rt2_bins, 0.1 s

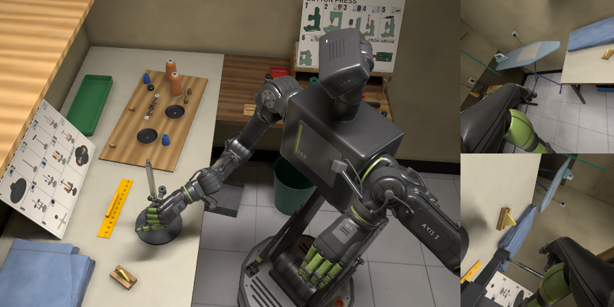R 533 -247 175, 61 -72 -33, 75 66 -3, 69, tips 16 -11 123, 15 102 125, 7 44 74, -10 40 66, -21 39 59. L 342 258 447, 0 -1 -100, -100 0 0, 96, tips 15 12 123, 21 -106 124, 4 -106 125, -13 -107 122, -28 -104 102. Base. Camera 793 489 1311, -41 -52 -75, -80 60 2

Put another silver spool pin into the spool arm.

0 125 131 130 128 128 128 69 128 128 128 128 128 128 128 128 128 128 128 128 128 128 128 128 128 128 128 128 128 0 128 128 128 128 128 128 128 128 128 128 128 128 128 128 128 128 128 128
